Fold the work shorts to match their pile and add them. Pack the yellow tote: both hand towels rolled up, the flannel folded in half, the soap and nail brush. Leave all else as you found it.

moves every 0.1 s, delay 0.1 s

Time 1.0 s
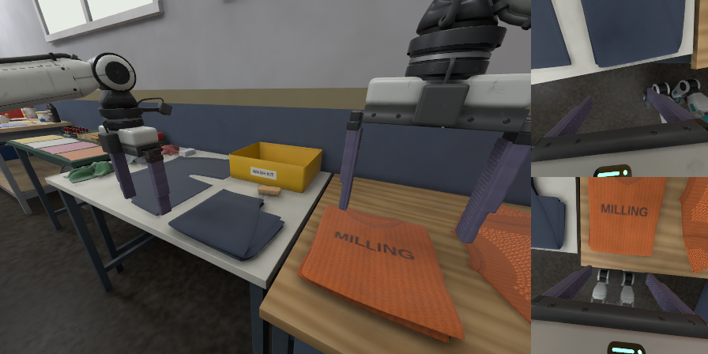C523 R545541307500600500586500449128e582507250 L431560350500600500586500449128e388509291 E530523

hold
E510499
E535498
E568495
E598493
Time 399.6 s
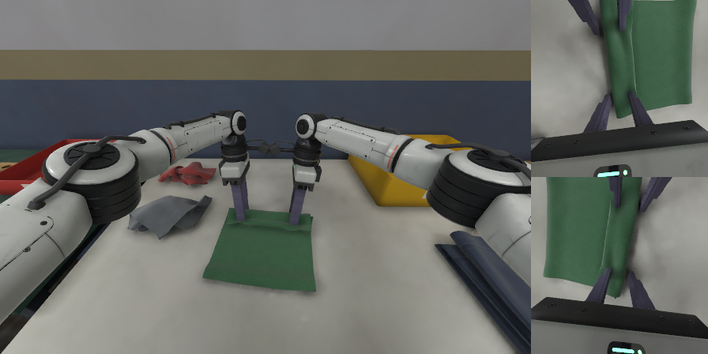C535 R521610351489598482511519598040e568541299 L484610355507598480489481402041e448538301 E500536

L500502500500500500506
hold
hold
hold
R500501500500500500495 L500501501501500500495
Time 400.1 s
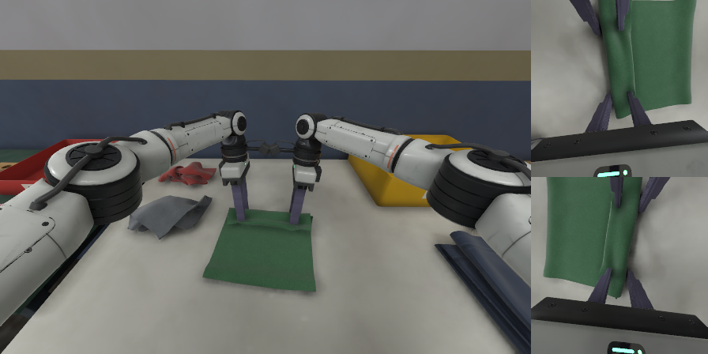C535 R521610351489598482511519598036e568541299 L484610355507598480489481402037e448538301 E500536

L500502501
hold
R500501500500500500505 L500502501500500500497
R500501500500500500494 L500502501500500500494
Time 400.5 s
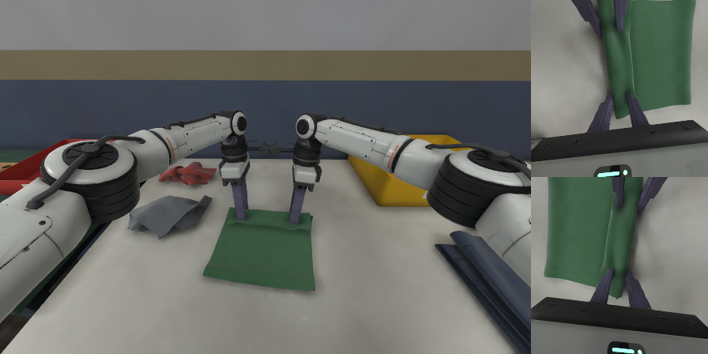C535 R521610351489598482511519598032e569541299 L484610355507598480489481402030e447538301 E500536

hold
R500502501 L500503501
R500502501500500500496 L500503501500500500494
R500502500
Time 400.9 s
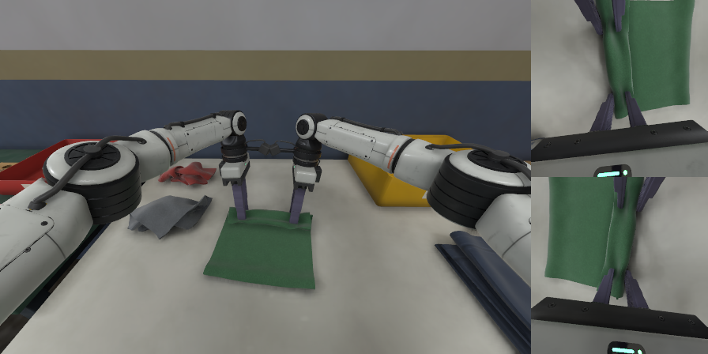C535 R521611351489598482511519598023e569541299 L484610355507598480489481402022e448538301 E500536

hold
hold
R500502500500500500493 L500503500501500500493
hold
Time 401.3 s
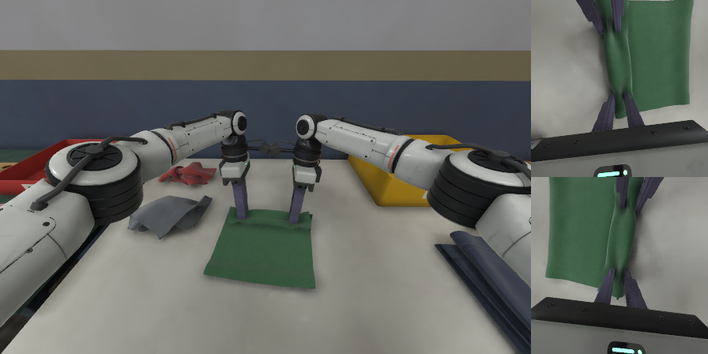C535 R521611351489598482511519598017e569541300 L484610355507598480489481402017e448538301 E500536

L499504501
hold
R500502500500500500493 L499504501500500500494
hold
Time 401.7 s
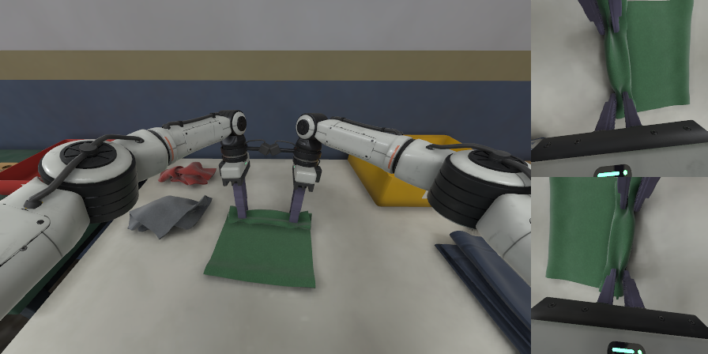C535 R521610351489598482511519598013e569541300 L484610355507598481489481402013e447538301 E500536

hold
hold
R501503500500500500495 L499504501500499500493
L499504500500499500493
L499505500500500500497
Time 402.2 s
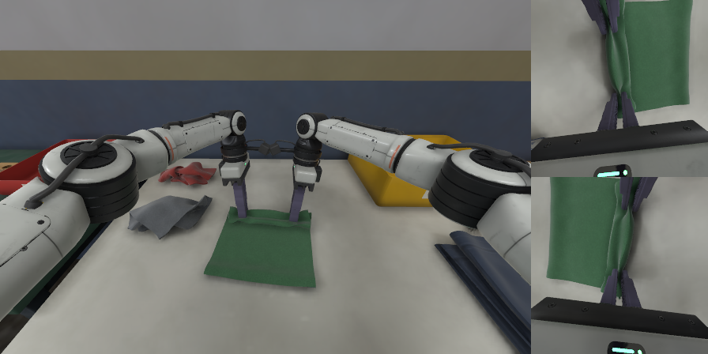C535 R521610351488598483511518598010e569541300 L484610355507598480489481402010e447538301 E500536

R500504500 L499504501
R500504500499500499495e498498501 L499504501500500501495
hold
hold
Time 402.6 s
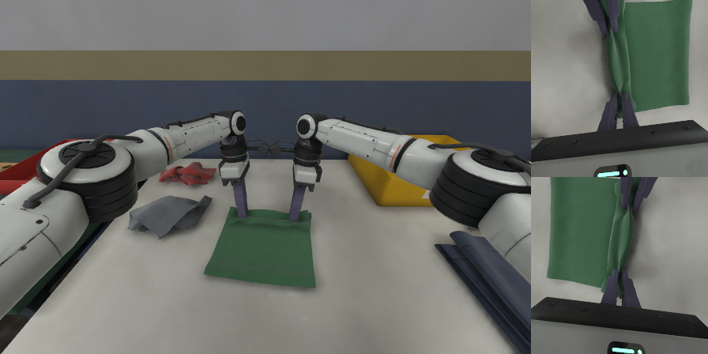C535 R521610351489598482511519598009e569540300 L484610355507598480489481402011e446538301 E500536

R501504500501500500500 L499504500501500500495
R500503500502500500500 L499503500502500500495
R500503500502500499500 L499503500502500500495
R501501500505500499500 L499502501505500500500e481489499
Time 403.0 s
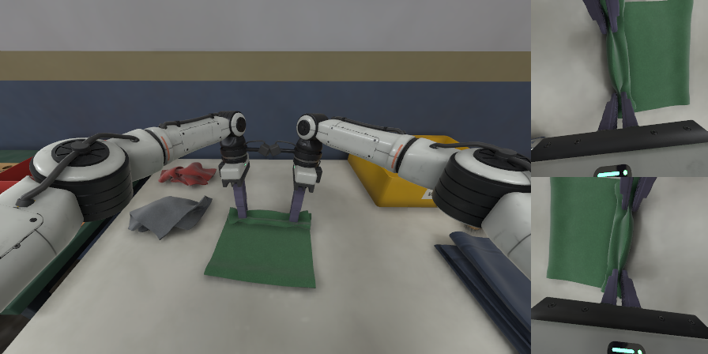C535 R521610351489598484511517598009e570540299 L484610355507598482489483402009e444537301 E500536

R501498499510500499500 L499499500510500499500e466478497
R501496498515500498500 L498496498514500499500
R500494498517500498500e528483492 L498493497517500498500
R500491497517500498500e525483491 L498492497517500498500
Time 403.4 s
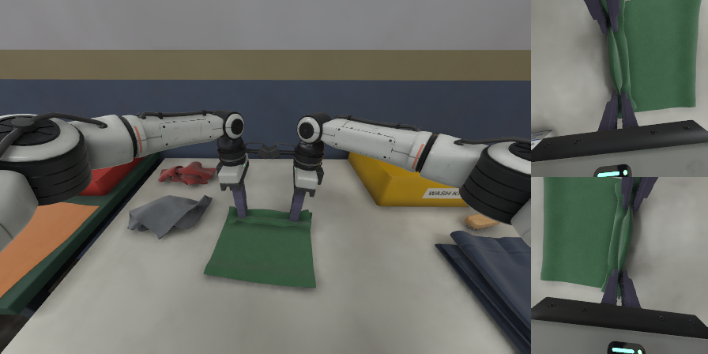C535 R521609350491600498511503599008e579537297 L484609354508600496489496401009e432528300 E500536

R500490497517500498500e522486491 L499490497517500498500
R500491497515500499500e516489493 L499491497515500498500
R500495498508500499500 L500495498509500499500
L500499499
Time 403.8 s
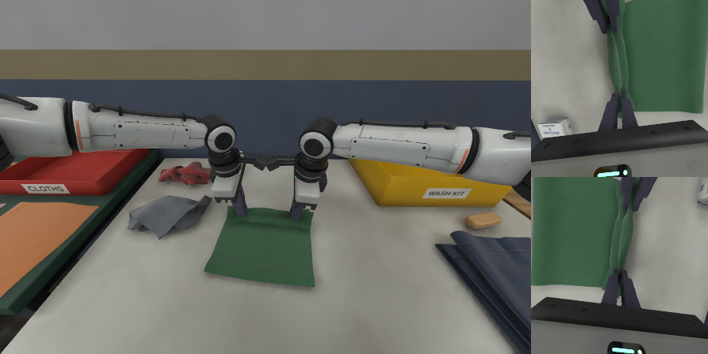C535 R521605348493597522511478597008e588530294 L484605353511597520489522403009e419519295 E500536

hold
hold
R500499500501499500500
hold
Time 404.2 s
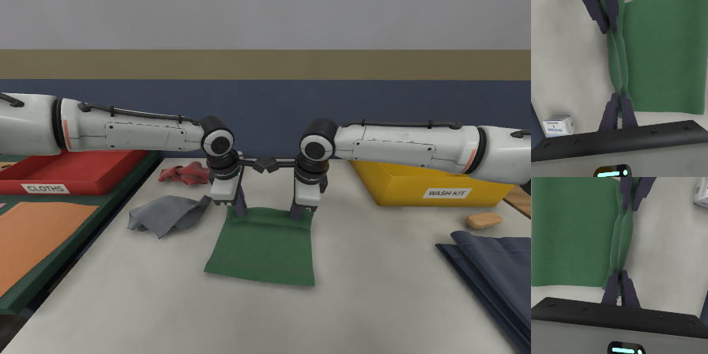C535 R521604348494597524511477597008e589530293 L484604352511597523489524403009e418518295 E500536

L499500500
hold
hold
R501499500506501499500 L499498500506500499500
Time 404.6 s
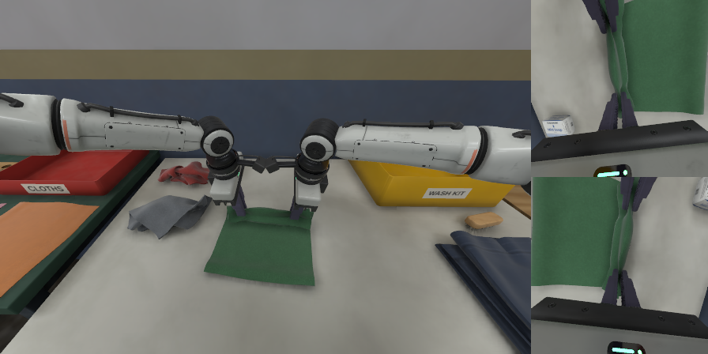C535 R521604348493597524510476597008e589530293 L484604352511597523489524403009e418518295 E500536

R501497499512501499500 L499496499512500499500
R500495498514500499500 L499495498514500499500
R501495499514500498500 L499495499513500499500e494486492
R501496500514500498500 L499496499513500499500
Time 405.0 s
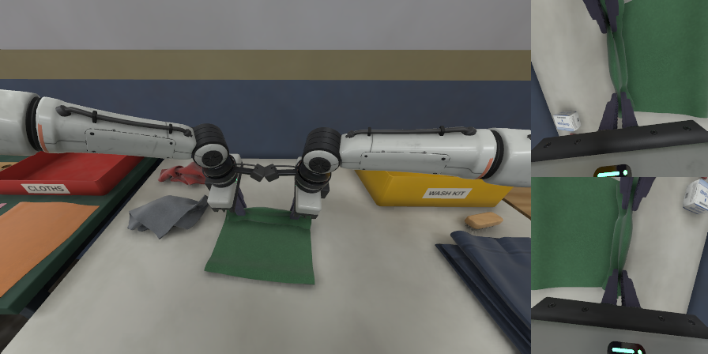C535 R521603348495593537510463592008e592528292 L484603352513592536490537408009e414514292 E500536

R501496499514500498500 L499496499514500499500
R501496498513500498500 L499497498513500499500
R500497498513500498500 L499498498513500499500
R500498498513500499500 L499498498513500499500
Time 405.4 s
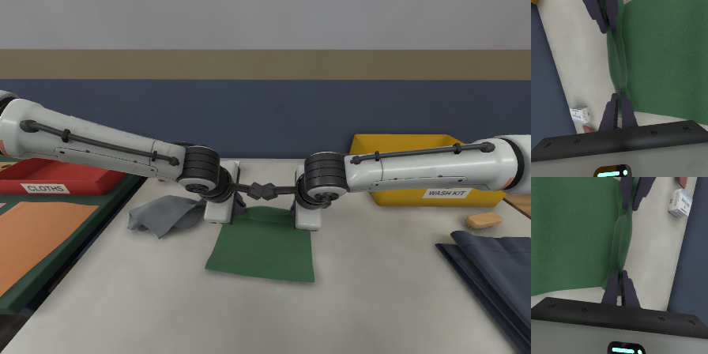C535 R521601347497583555509445583008e593527291 L484601351515583553491555417008e412510290 E500536

R500498497513500499500e496502502 L499498498513499499500
R501498497513500498500 L499498498513499499500
R501498497514500498500 L499498497514500499500
R501500495515501498500 L499500496515500499500
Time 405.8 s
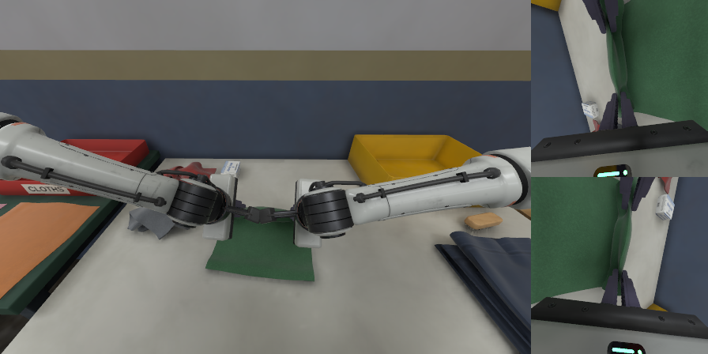C535 R521601346498571570508430571008e593529291 L484601350517571568492570429008e410514290 E500536

R500501493516501498500 L499501494516500499500
R500502492517500498500 L499502492517500499500
R500502492516500498500e484514508 L499502491516500498500e496536506
R500506488510500499500e485512506 L499505488510499499500e495538504
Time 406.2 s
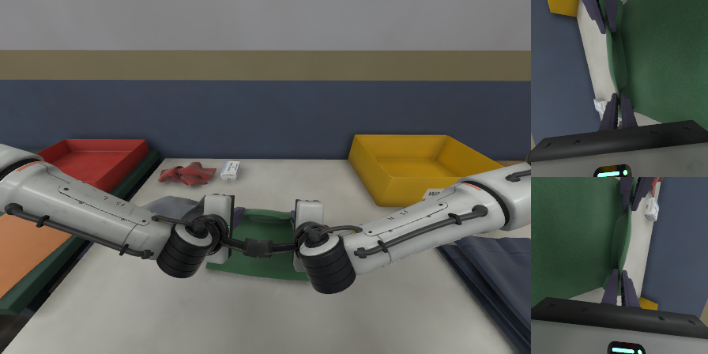C535 R521601343500553585506415553008e589535294 L484601347519553583494584447008e409523293 E500536

R499510485 L498509486504499500500e493531501
R500510488499501500500 L499510489499500500500
R500508493496501500500 L499509493496500501500
R500507495495500500500 L499508494495500501500
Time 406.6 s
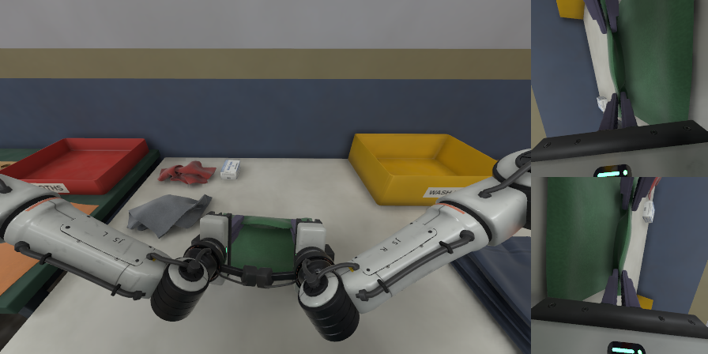C535 R520603338500546589505411546008e585538295 L483603342519546587495589454008e406534293 E500536

R501508495495500500500 L500507495495500501500
R500505496 L500505497
hold
hold
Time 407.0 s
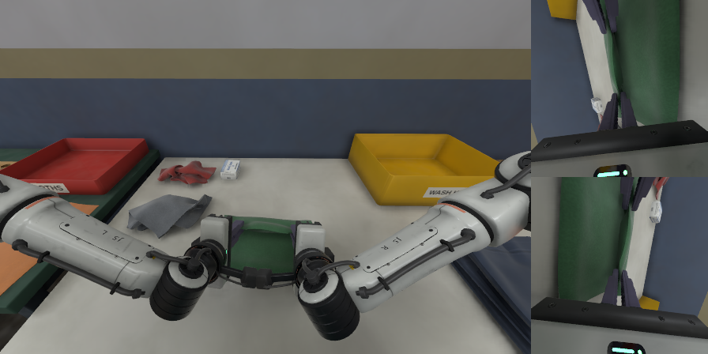C535 R520606336500552586506414552008e586539295 L483606340518552584494586448008e406534293 E500536

hold
R501500500498500500500 L500500500499500500507
R501499500498500500503 L500499500498500500514
R500499500498500500500 L499499500497500500504
R500499500498500500509 L500499499497500500496
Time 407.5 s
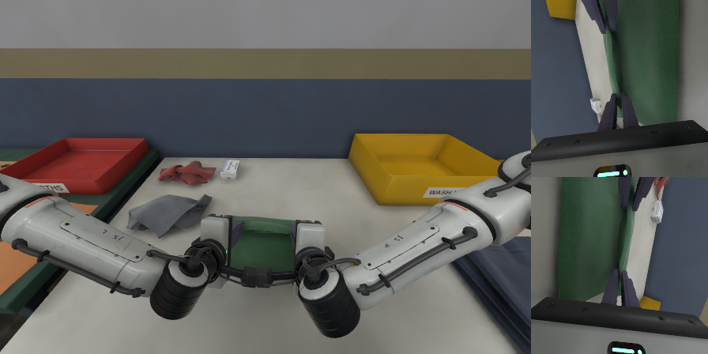C535 R520606336500553585506415553008e586538295 L483606340518553583494585447021e406533293 E500536

R500499500498500500500 L500499499
R500499499497500500500 L500498499498500500500
R499497495496500500500 L500498495496500501500
R499496491496500501500 L500497491495500501507
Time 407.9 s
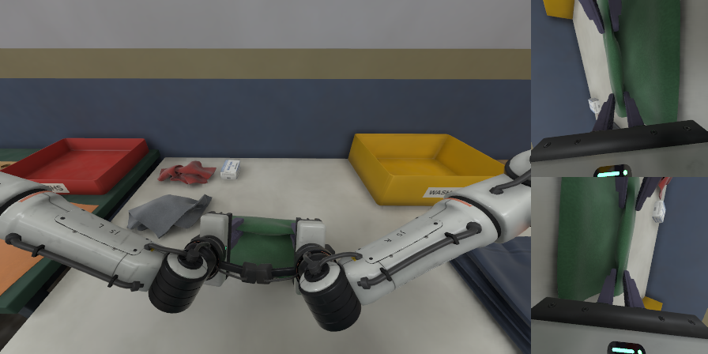C535 R520605336500556583506417556017e587537295 L483605340518556581494583444022e405532293 E500536

R500496490496500501500 L500495490496500500500
R500496491495500500506e502491499 L499495491495500500504
R500493495492500500500 L499494495492500501500
R500491498489500501509 L500491499489500502504
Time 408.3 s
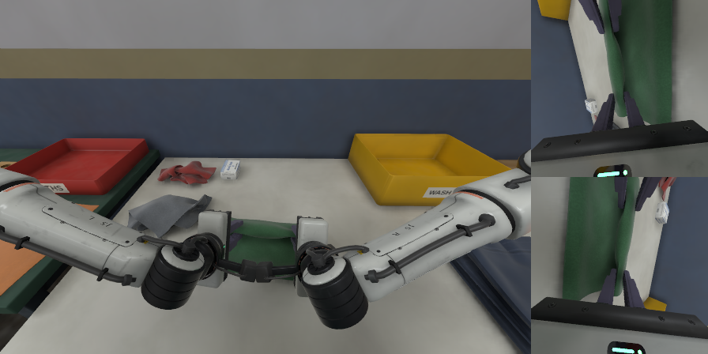C535 R520604332500562579507421561017e589535294 L483604336518562577494579438023e404529292 E500536

R500490500487500502500 L500489500487500502500
R500489501486500502505 L500489500486500501503
R500488500486500501500 L500489500487500501500
R500489501487500501500 L500490501487500501503
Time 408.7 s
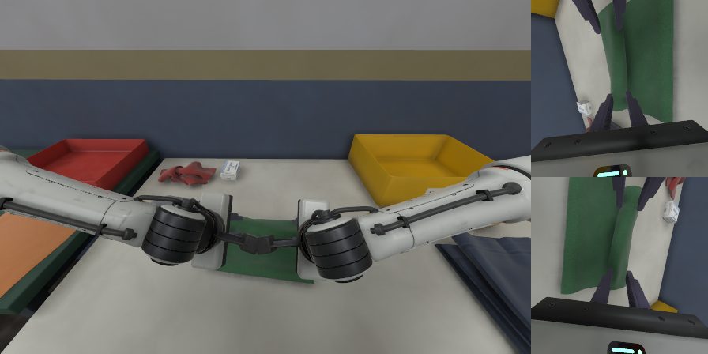C535 R520600331498575566508434575030e594529291 L482600336516575564492566425030e403520289 E500536

R500494505485500501500 L500494505484500502500e505485497
R501499510483500502505 L500498510482500502500e510490501
R501501512482500502500 L501501512482500502500
R501501512482500502500 L501501511482500501505
